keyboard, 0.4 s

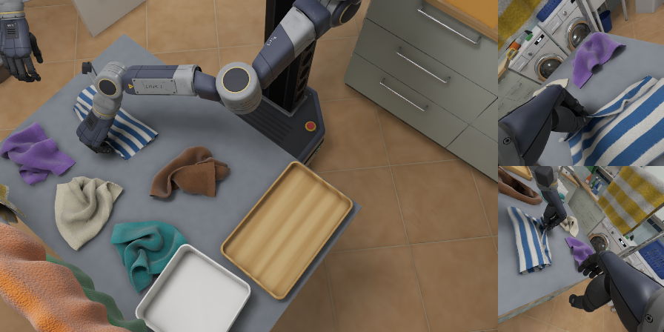R -578 987 685, 1 99 -14, 6 -14 -99, 50, tips 15 15 125, 21 79 125, 4 79 126, -12 80 122, -27 82 109. L -402 1064 504, 5 100 4, 76 -6 64, 0, tips 15 -40 125, 21 -51 126, 4 -47 126, -12 -47 122, -28 -49 109. Base. Camera 1099, 0 93 37, 100 0 0

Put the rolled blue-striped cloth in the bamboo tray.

R> x1 L> a4 r9 s6 i2 e2 l2
